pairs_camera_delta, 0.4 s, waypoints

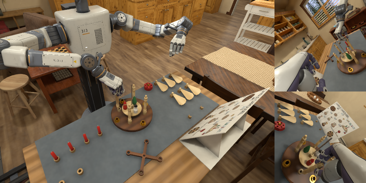R -110 7 812, 0 72 70, 99 9 -9, 9, tips 15 33 125, 25 58 126, 6 57 125, -10 43 56, -22 42 51. L 198 -200 897, -18 92 34, 37 -26 89, 18, tips 17 -24 107, 17 -70 108, 7 -44 74, -10 -40 66, -21 -39 59. Base. Camera 746, 2 -74 -68

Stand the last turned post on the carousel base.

R: position x=+5 y=-6 z=+10 rotation rx=+0.2 ry=+0.1 rz=+0.0 grip=-9 thumb thumb_x=+2 thumb_y=+10 thumb_z=-3 index index_x=-2 index_y=-8 index_z=-3 middle middle_x=+1 middle_y=-4 middle_z=-2 ring ring_x=+0 ring_y=+0 ring_z=+0 little little_x=+0 little_y=+0 little_z=+0 | L: position x=+0 y=+0 z=+0 grip=+1 thumb thumb_x=+0 thumb_y=+0 thumb_z=+0 index index_x=-1 index_y=+0 index_z=-1 middle middle_x=+0 middle_y=+0 middle_z=-1 ring ring_x=+0 ring_y=+0 ring_z=+0 little little_x=+0 little_y=+0 little_z=+0
